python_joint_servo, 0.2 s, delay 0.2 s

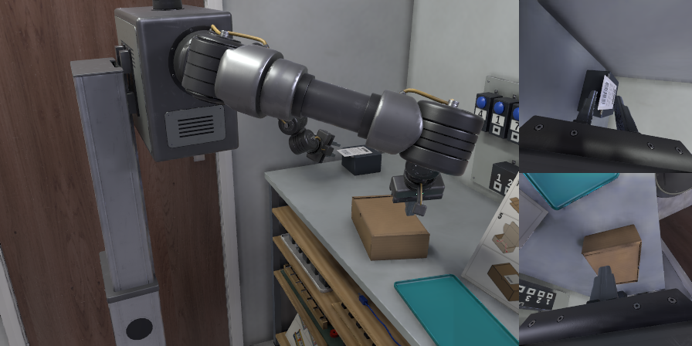R joints 72 46 -94 99 -45 -9 67, 554 -212 161, 26 44 -86, -92 39 -7, 0. L joints 74 28 -138 72 -6 -63 46, 696 394 101, 83 40 -39, 45 -6 89, 32. Torso joints 927. Base. Camera -162 -1043 707, 33 86 -39, 93 -37 -4
right.servo_j([1.252, 0.803, -1.636, 1.731, -0.779, -0.156, 1.166])
right.gripper.move(0.000)
left.servo_j([1.292, 0.483, -2.408, 1.261, -0.108, -1.101, 0.804])
left.gripper.move(0.032)
torso.move(0.927)
base.move(0.000, 0.000, 0.000)

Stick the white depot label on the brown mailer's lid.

right.servo_j([1.252, 0.803, -1.636, 1.729, -0.779, -0.155, 1.165])
left.servo_j([1.261, 0.467, -2.399, 1.191, -0.085, -1.062, 0.785])
left.gripper.move(0.029)
